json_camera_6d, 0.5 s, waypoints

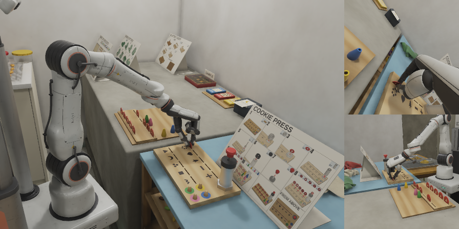R 81 125 1248, 17 97 17, 94 -21 28, 0, tips 22 54 176, 23 77 178, 9 65 89, -15 61 79, -31 60 72. Base. Camera 1520, 6 -90 -44
{"arm": {"position": [0.081, 0.125, 1.248], "rotation": [-0.306, -0.106, 0.946, 0.936, -0.214, 0.279], "gripper": 0.000, "thumb": [0.022, 0.054, 0.176], "index": [0.023, 0.077, 0.178], "middle": [0.009, 0.065, 0.089], "ring": [-0.015, 0.061, 0.079], "little": [-0.031, 0.060, 0.072]}, "base": [0.000, 0.000, 0.000]}

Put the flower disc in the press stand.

{"arm": {"position": [0.081, 0.125, 1.248], "rotation": [-0.306, -0.106, 0.946, 0.936, -0.214, 0.279], "gripper": 0.006, "thumb": [0.022, 0.048, 0.176], "index": [0.022, 0.086, 0.178], "middle": [0.009, 0.062, 0.100], "ring": [-0.015, 0.057, 0.090], "little": [-0.030, 0.056, 0.081]}, "base": [0.000, 0.000, 0.000]}
